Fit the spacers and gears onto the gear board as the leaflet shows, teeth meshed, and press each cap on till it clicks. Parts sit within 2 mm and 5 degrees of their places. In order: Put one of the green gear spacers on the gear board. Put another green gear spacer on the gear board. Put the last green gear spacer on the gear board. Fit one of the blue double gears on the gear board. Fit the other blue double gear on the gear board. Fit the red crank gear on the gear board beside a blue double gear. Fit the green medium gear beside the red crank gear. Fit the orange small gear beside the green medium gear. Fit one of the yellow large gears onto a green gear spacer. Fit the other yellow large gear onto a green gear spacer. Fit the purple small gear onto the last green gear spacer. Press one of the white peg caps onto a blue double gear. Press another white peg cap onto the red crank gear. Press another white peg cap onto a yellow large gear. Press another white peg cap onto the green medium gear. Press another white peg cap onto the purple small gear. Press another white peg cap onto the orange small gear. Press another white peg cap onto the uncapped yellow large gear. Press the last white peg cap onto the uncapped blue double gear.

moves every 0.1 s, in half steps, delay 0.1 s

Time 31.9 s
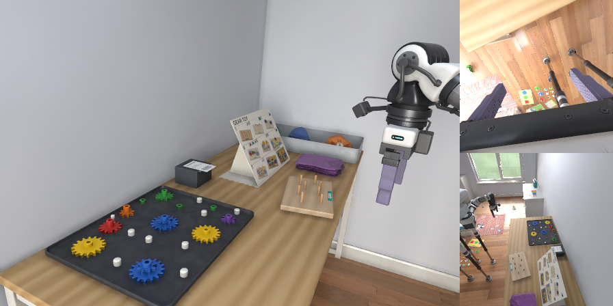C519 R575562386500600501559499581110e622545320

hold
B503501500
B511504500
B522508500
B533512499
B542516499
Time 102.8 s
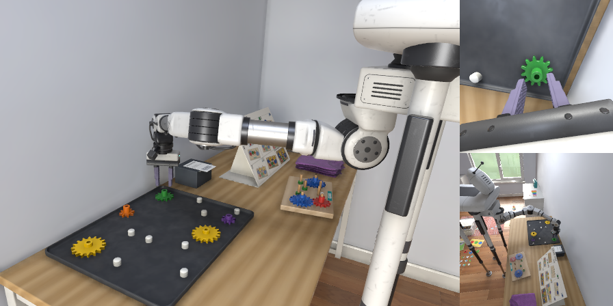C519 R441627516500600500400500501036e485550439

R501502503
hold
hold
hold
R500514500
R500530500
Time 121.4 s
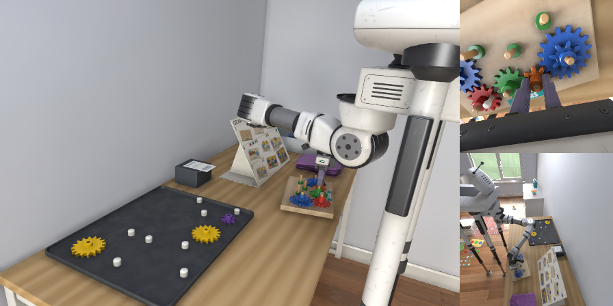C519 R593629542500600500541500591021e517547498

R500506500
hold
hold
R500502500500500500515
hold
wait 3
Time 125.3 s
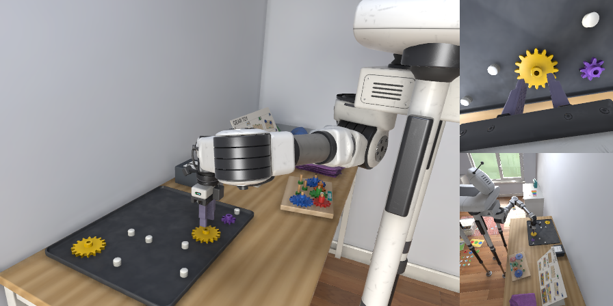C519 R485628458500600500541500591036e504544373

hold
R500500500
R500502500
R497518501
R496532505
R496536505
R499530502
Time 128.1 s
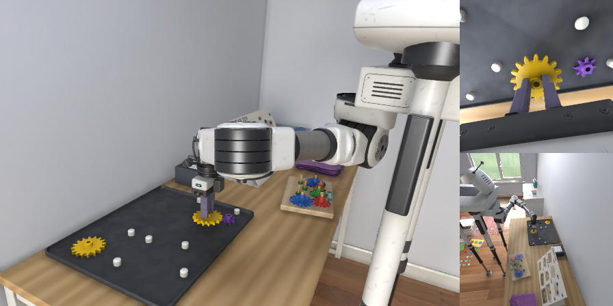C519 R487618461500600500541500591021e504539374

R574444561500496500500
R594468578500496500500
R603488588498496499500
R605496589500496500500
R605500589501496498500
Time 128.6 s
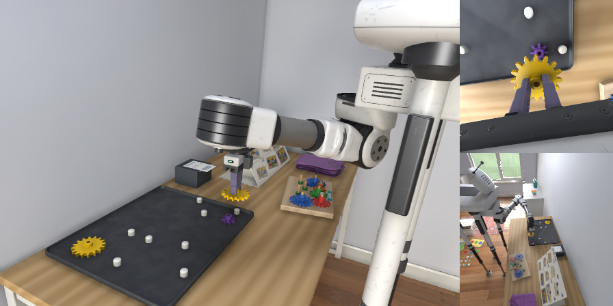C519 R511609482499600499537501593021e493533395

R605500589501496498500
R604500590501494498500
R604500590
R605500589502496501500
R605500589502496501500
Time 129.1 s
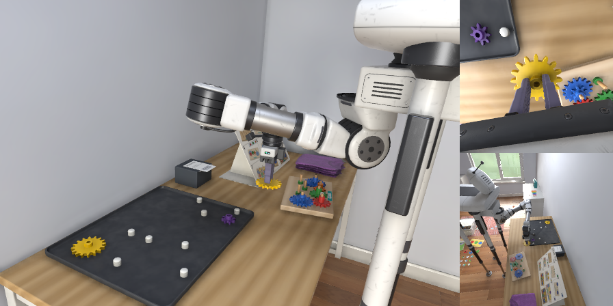C519 R540609506500600499534501594021e486533435

R604502590503494499500
R603508588501494498500
R592520578
R576532564502498501500
R545536541
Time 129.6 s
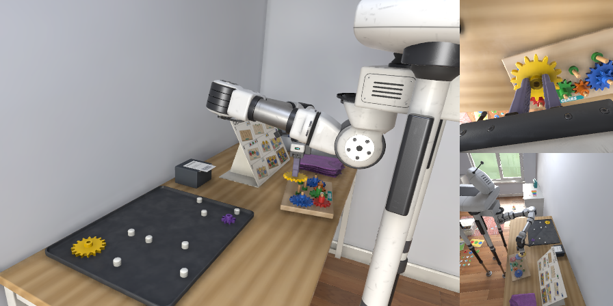C519 R566613527500600499530501595021e497536472

R519534519
R504520506
R499508502
hold
hold
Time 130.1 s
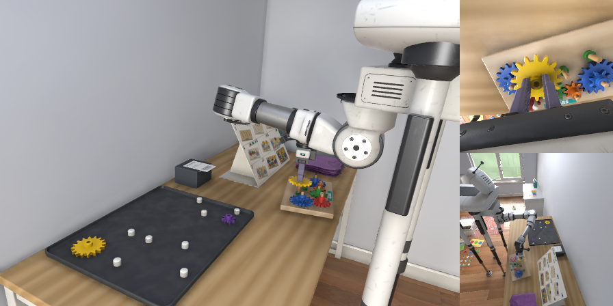C519 R569618530500600500530500596021e499539476

R498508499
R499516502501500498500
R499518502
R500518500
R500522500
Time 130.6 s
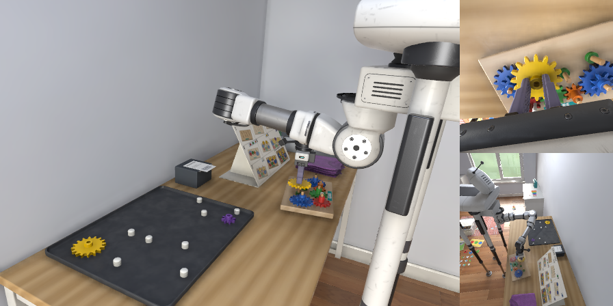C519 R569622530501600500530500596021e498541476

R500526500
R500526500
R500524500
R500516500
R500510500
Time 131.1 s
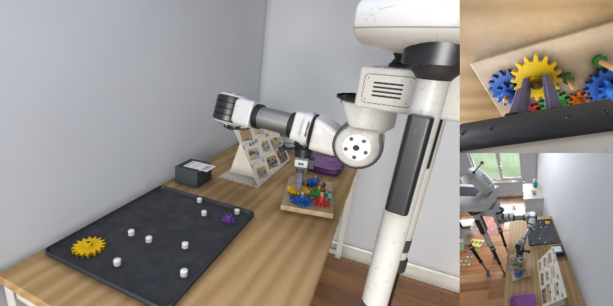C519 R569628530501600500530500596021e499544477

R500506500
hold
hold
R500502500500500500515
hold
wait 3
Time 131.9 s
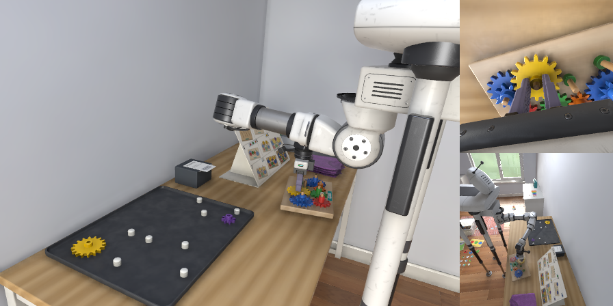C519 R569629530501600500530500596035e499545477

hold
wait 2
R500480500e501496498
R496456499e497482490
R482432490e488466473
R463418477
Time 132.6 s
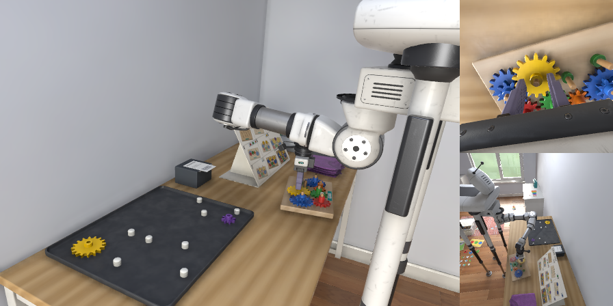C519 R568623529501600500530500595036e497541474

R429432459500498500500
R399456442500494500500
R383478433500494500500
R382492430497496501500
R382500430497496501500
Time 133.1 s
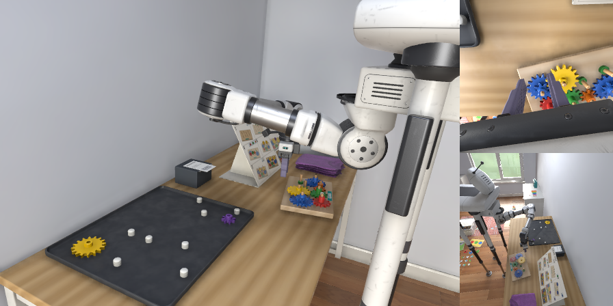C519 R544609516501600501526499596036e487534443

R382502430500494500500
R380500430500494500500
R380500432497494501500
R382500432497494501500
R382500432
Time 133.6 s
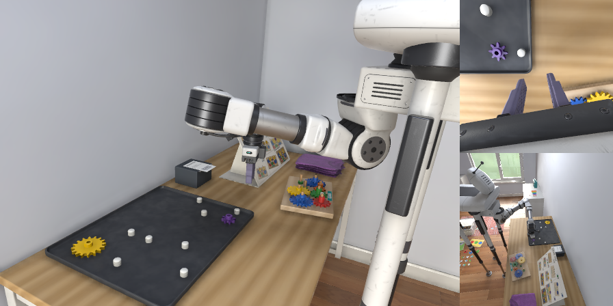C519 R512609497501600500521500598036e488533408

R380500432500496500500
R380500432500494500500
R382500430499494502500
R382500430499494502500
R380500432499494502500
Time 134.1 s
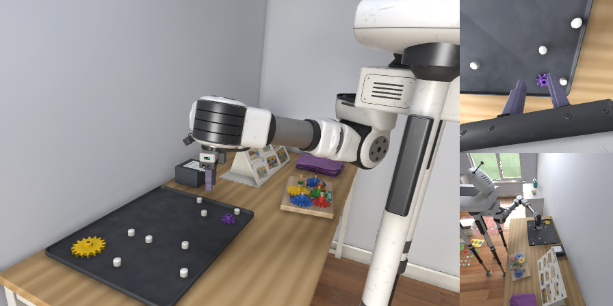C519 R479609478501600500517499599036e495535389

R379502434
R381500434499496502500
R382500432499494502500
R380500432500494500500
R379500434500494500500
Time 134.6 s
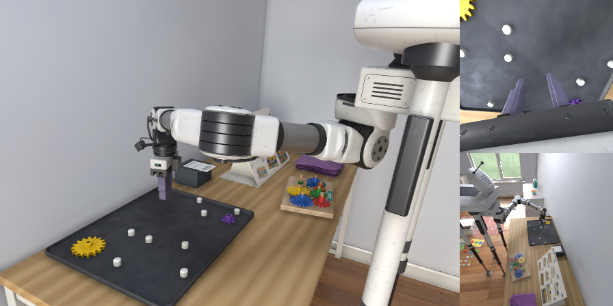C519 R447609460501600500512500599036e497538385

R379500434499494502500
R381504434
R384520437499494502500
R392538444499494502500
R419562458
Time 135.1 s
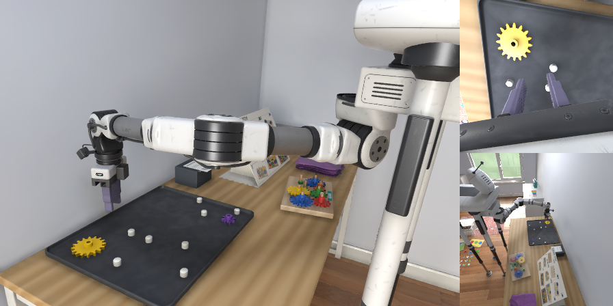C519 R415612441501600501507499600036e491546396

R450576474
R473568491
R489548501
R497524503
hold
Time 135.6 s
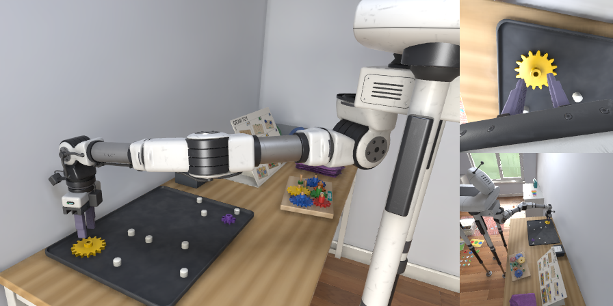C519 R405628436501600500507500600036e488555403

hold
hold
hold
R500518500
R501536498
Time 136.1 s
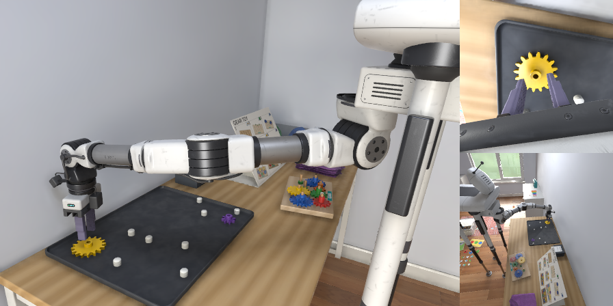C519 R405628436500600500507500600036e488555403

R503540499
R500530500
R500516500
hold
hold
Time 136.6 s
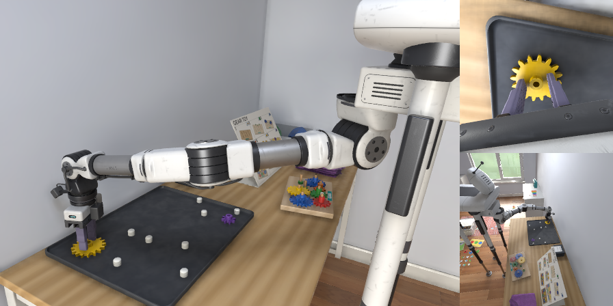C519 R405636436500600500507500600036e488559404

R500500500500500500464
hold
hold
hold
hold
hold
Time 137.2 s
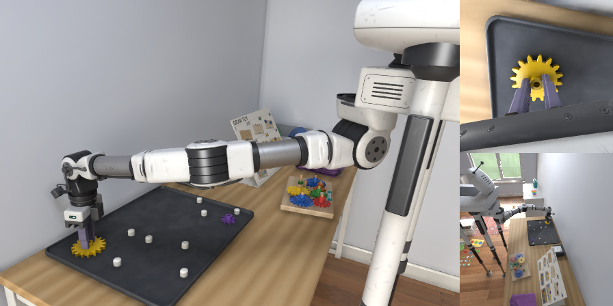C519 R405636436500600500507500600021e488559404

R500496500
R500480500
R500460500
R500454500
R500458500
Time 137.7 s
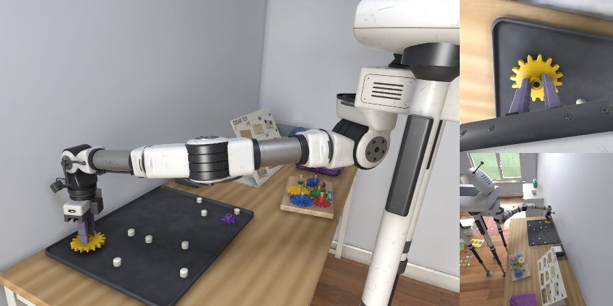C519 R405629436500600500507500600021e488555403

R500476500
hold
hold
R502480501
R507460504
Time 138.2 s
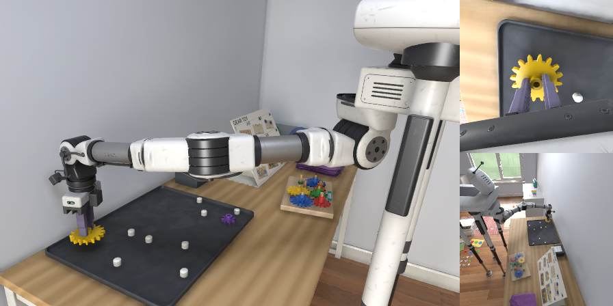C519 R405625436500600500507500600021e488553402

R524438517
R548430533
R575442553500502500500
R597464569501504498500
R609484577501506498500
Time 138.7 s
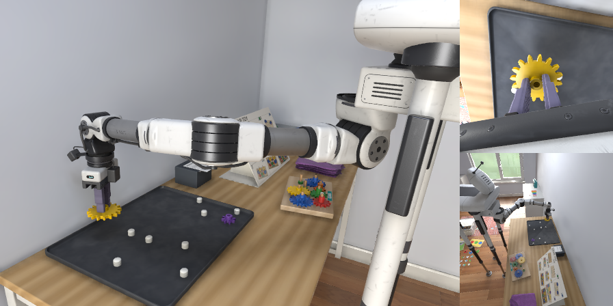C519 R421610447499600500508500600021e493542392

R612496580
R614500581501504498500
R613500578501504498500
R612500580501504498500
R612502580501504498500
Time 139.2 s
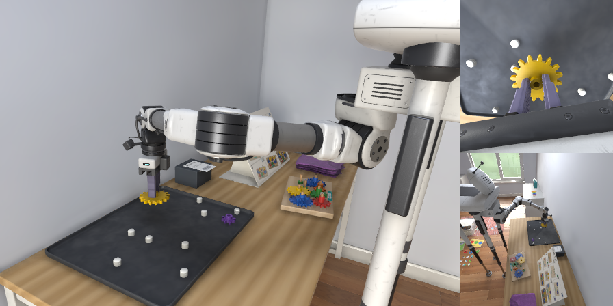C519 R451609468499600500512500599021e495537389

R612502580501504498500
R612500580501506498500
R612500580e481498550
R612500580501504498500e479504556
R610500580501504498500
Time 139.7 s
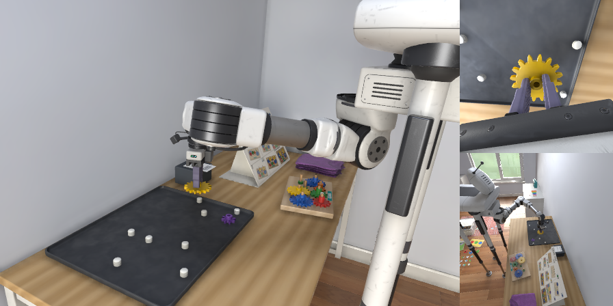C519 R481609489500600500516500599021e490536400

R610500580500504500500
R610500580500504500500
R610500580501506498500
R610500580
R611500578500504500500
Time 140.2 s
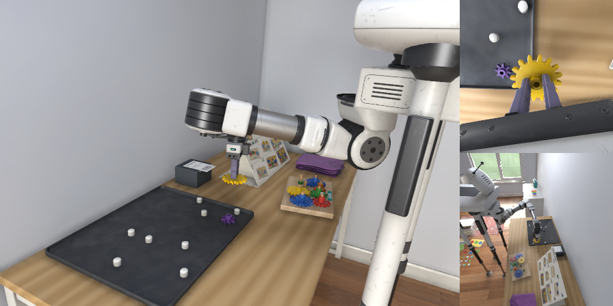C519 R511609511501600499520500598021e486535425

R609500577500504500500
R608500579501504498500
R608500579501506498500
R608500579
R610500580502504501500
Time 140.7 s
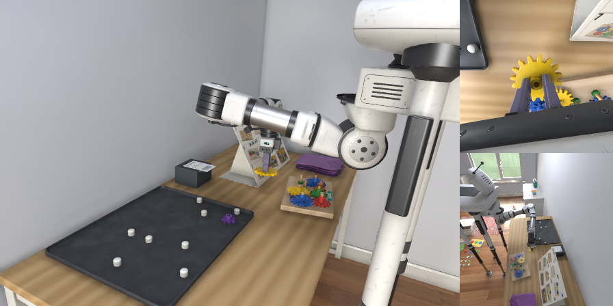C519 R541609532501600499524501597021e491535459

R610500580502504501500
R608502579503506499500
R607508577
R593520568500504500500
R574532555
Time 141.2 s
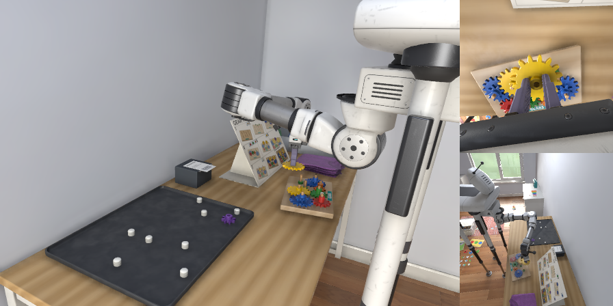C519 R570611553501600499528501596021e508539488

R545538534
R520534515
R503520503
R499506502
hold
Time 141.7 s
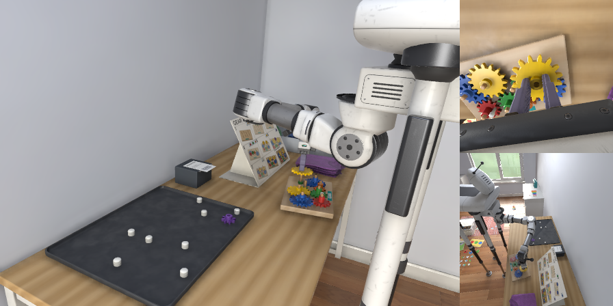C519 R577618557501600499528501596021e513543494

hold
R499508497502502501500
R499516497
R501518498503502499500
R500518500
R500522500
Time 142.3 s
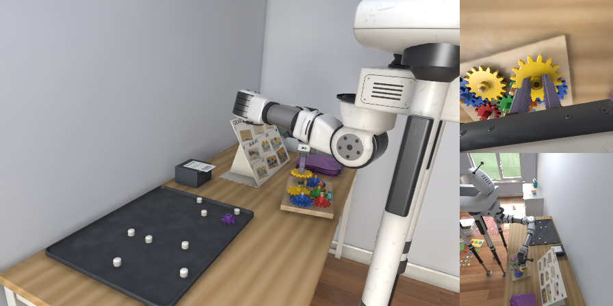C519 R577621557501600501529499596021e513544494

R500528500
R500528500
R500522500
R500516500
R500512500
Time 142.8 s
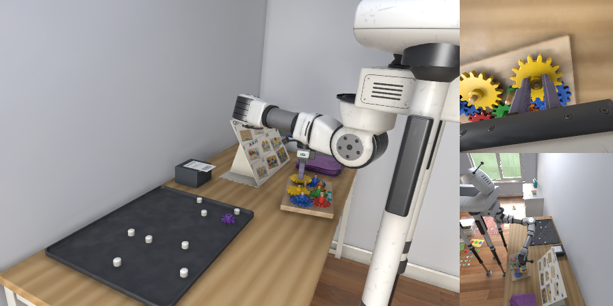C519 R576628557501600501530499596021e513548495

hold
hold
R500502500500500500515
hold
hold
hold
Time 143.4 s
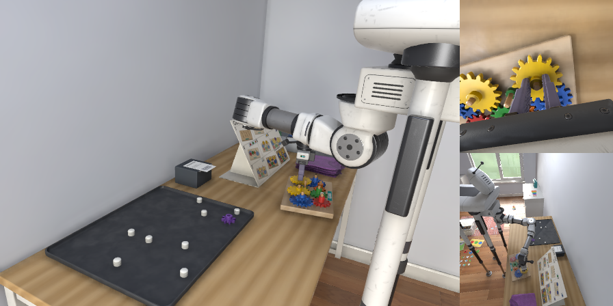C519 R576629557501600501530499596031e513548495

hold
hold
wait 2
R500482500
R498460499
R489434490
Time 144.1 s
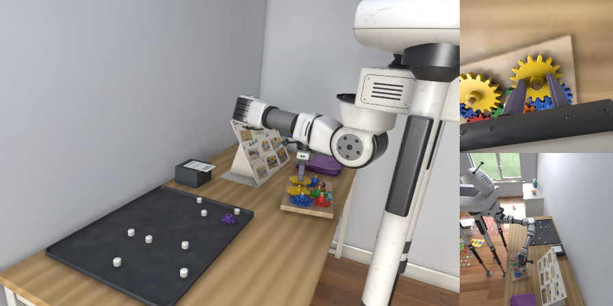C519 R576626557501600501530499596036e513546494

R475420475
R448428447
R425450422
R410474410497500501500
R408492405
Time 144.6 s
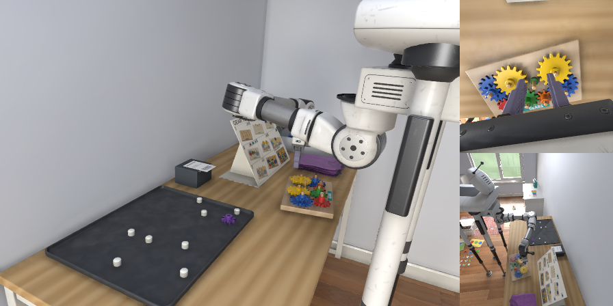C519 R564610544501600501529499596036e499535476

R406500403
R406502403e449498371
R406502405e459500366
R406502405e471498361
R406500405
